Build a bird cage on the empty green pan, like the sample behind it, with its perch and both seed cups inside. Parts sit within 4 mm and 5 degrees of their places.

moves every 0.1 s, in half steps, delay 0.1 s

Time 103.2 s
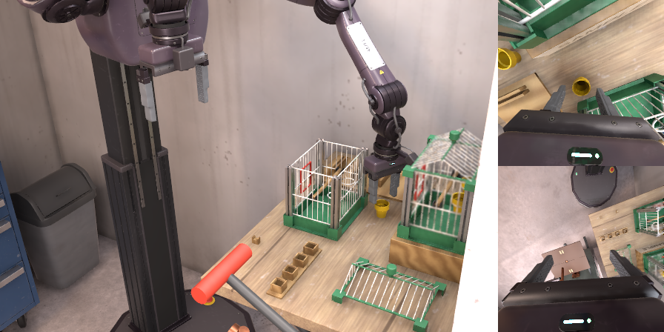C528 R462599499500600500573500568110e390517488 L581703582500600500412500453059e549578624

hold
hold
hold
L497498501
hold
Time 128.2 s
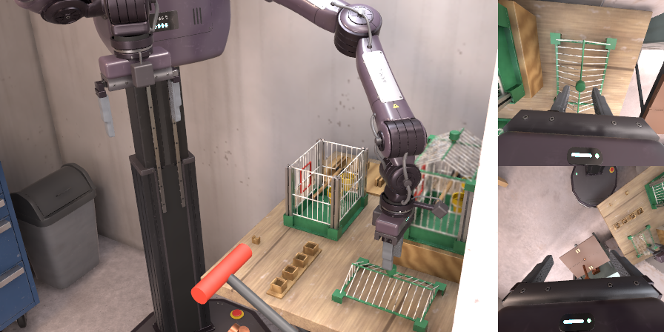C528 R449600482500600500588500547110e376517489 L569693500500600500446500416043e554581561

L499526502500500500460
L497522503500500500460
L497516503500500500460
L497506503
L499500504
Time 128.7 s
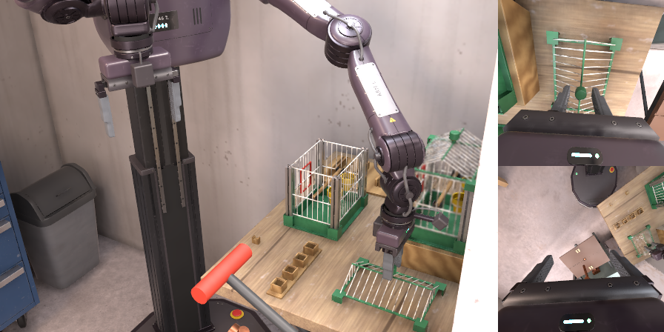C528 R449600482500600500588500547110e376517489 L569700500499600500446500416034e548586557

L499498504500500500473
hold
hold
hold
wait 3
L499476504
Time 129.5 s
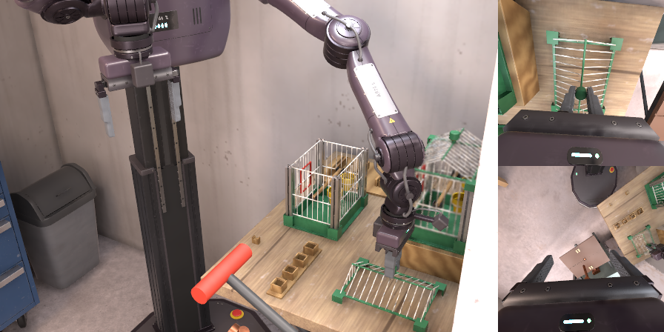C528 R449600482500600500588500547110e376517489 L569700500499600500446500416021e548586557

L494452506500498500500
L471424512500486500500
L444406520500472500500
L422402528498460499500
L411408537500452500500
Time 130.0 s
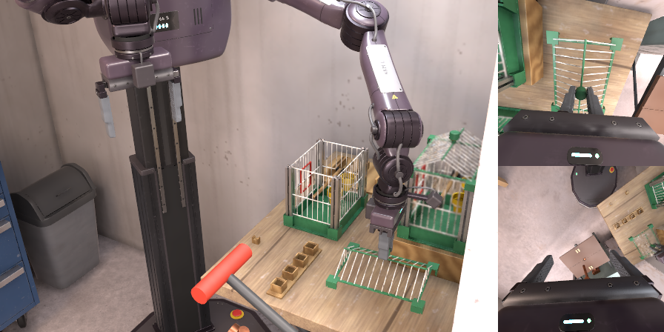C528 R449600481500600500588500547110e376517489 L563685502500600500456500410021e559578566

L419406546501446503500
L437400554499444502500e529462540
L454400567500444500500e533436544
L464404583502442501500e530424547
L467418599501434503500e525422556
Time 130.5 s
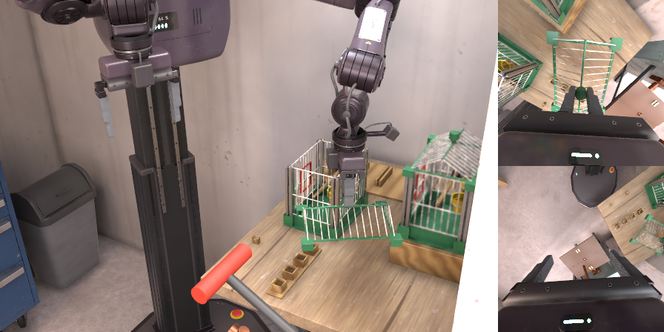C528 R449600481500600500588500547110e376517489 L544659515501600499506499400021e569567581

L475436607501428503500e521432574
L505456600501434503500e513462586
L537472585502444501500e506484588
L550488561502458501500e501494578
L548498540500472500500
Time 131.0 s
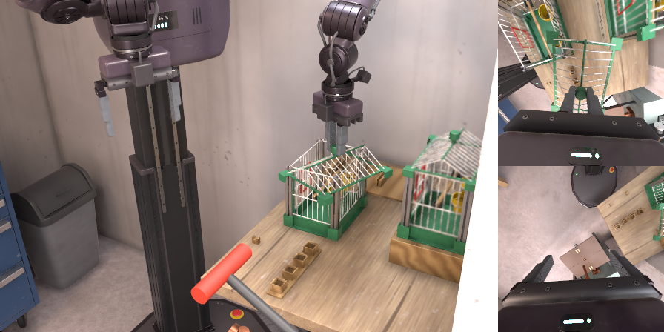C528 R449600482500600500588500547110e376517489 L544644541500600500562499422021e574554604

L535506523500482500500
L521510515502490501500
L508504509
L499498504
hold
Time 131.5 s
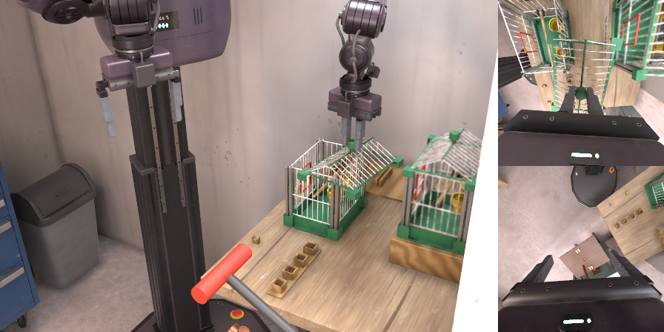C528 R449600482500600500588500547110e376517489 L553646547500600500574501433021e574554614

hold
hold
hold
hold
L496498499
hold
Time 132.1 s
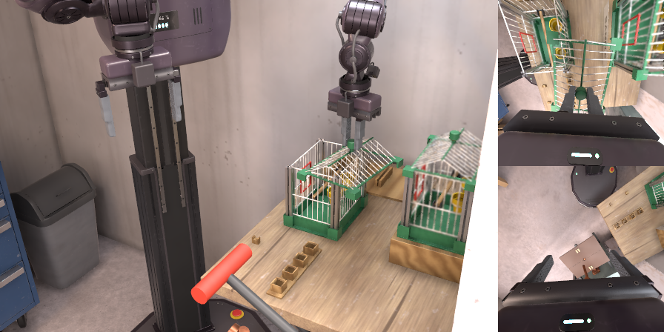C528 R449600482500600500588500547110e376517489 L553646547500600500574500433021e574554614

hold
L497496501
hold
B496498504
B485493516
B470487531
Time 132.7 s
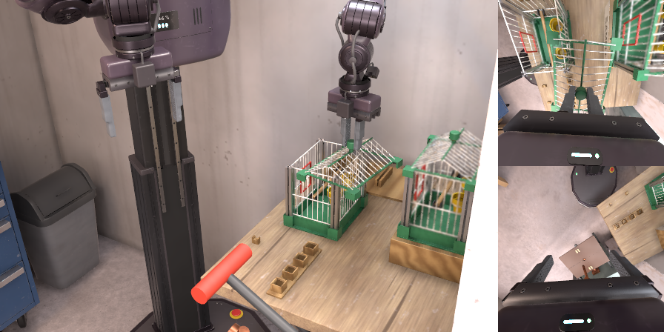C528 R450600482500600500588500548110e376517489 L552646548499600501575501433021e573554614

B460482542
B457480544
B461482540
B472488528
B488495513
